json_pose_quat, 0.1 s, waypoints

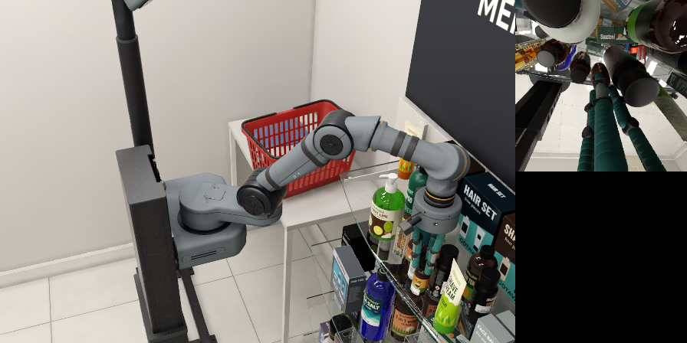R 500 -375 429, 1 -1 -100, 82 -57 1, 24. Base. Camera -177 -1134 1399, 26 76 -59, 94 -33 -1
{"arm": {"position": [0.500, -0.375, 0.429], "rotation": [0.006, 0.887, 0.462, 0.003], "gripper": 0.024}, "base": [0.000, 0.000, 0.000]}

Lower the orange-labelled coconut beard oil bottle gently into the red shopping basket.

{"arm": {"position": [0.499, -0.375, 0.430], "rotation": [0.004, 0.887, 0.461, -0.001], "gripper": 0.014}, "base": [0.000, -0.001, 0.000]}
